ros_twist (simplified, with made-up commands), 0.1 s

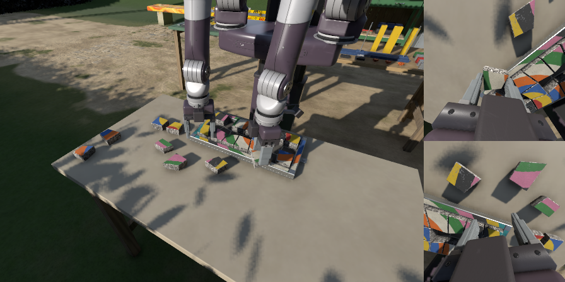R 419 -112 876, 0 0 -100, 54 -84 0, 74. L 428 110 889, 0 0 -100, -81 -59 0, 51. Base. Camera 890 214 1322, -66 -39 -64, -51 86 -1

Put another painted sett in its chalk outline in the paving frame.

right_twist: {linear: {x: 0.084, y: -0.153, z: 0.002}, angular: {x: -0.01, y: 0.01, z: -1.07}}
right_gripper: {position: 0.074}
left_twist: {linear: {x: -0.111, y: -0.121, z: 0.000}, angular: {x: 0.01, y: 0.04, z: -1.77}}
left_gripper: {position: 0.038}
cmd_vel: {linear: {x: 0.000, y: 0.000}, angular: {z: 0.00}}
